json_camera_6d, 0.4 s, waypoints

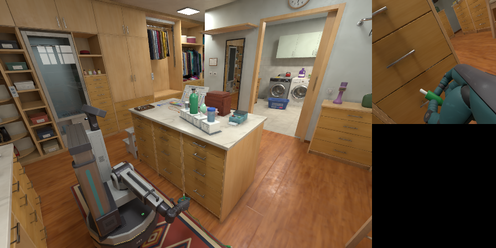R -18 609 1256, -10 0 99, 99 -8 10, 0, tips 18 37 103, 19 60 103, 7 32 70, -8 29 64, -17 31 56. Base. Camera 1475, -3 -92 -39
{"arm": {"position": [-0.018, 0.609, 1.256], "rotation": [-0.078, -0.997, -0.010, 0.992, -0.079, 0.101], "gripper": 0.000, "thumb": [0.018, 0.037, 0.103], "index": [0.019, 0.060, 0.103], "middle": [0.007, 0.032, 0.070], "ring": [-0.008, 0.029, 0.064], "little": [-0.017, 0.031, 0.056]}, "base": [0.000, 0.000, 0.000]}

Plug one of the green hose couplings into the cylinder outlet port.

{"arm": {"position": [-0.020, 0.472, 1.185], "rotation": [-0.027, -0.904, -0.428, 0.999, -0.035, 0.011], "gripper": 0.000, "thumb": [0.022, 0.063, 0.082], "index": [0.024, 0.037, 0.085], "middle": [0.007, 0.032, 0.070], "ring": [-0.008, 0.029, 0.062], "little": [-0.016, 0.031, 0.057]}, "base": [0.000, 0.000, 0.000]}
